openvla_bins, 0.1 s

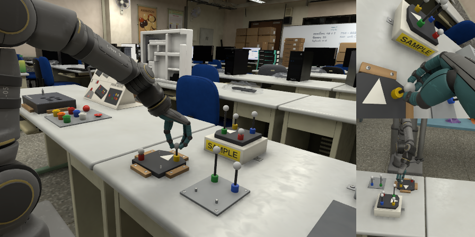R -3 74 691, -3 96 28, 97 -4 23, 12, tips 11 25 104, 17 52 105, 3 48 105. Base. Camera 326, 2 -96 -28

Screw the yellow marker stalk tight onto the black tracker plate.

128 127 128 128 129 127 45 128 127 128 128 129 128 128 129 128 128 128 128
